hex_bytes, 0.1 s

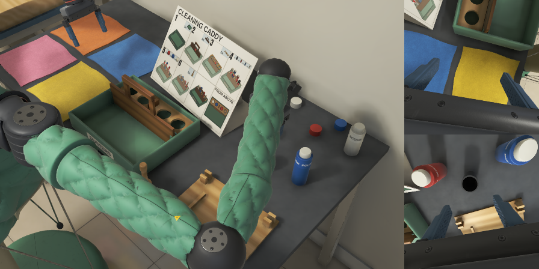R 181 942 911, -1 100 1, 68 1 -73, 75. L -397 904 1343, 29 92 -28, -68 0 -73, 110. Base. Camera 1929, 0 72 69, 100 0 0

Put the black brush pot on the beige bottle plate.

80C80580F800800800521800800800800800800000800800800
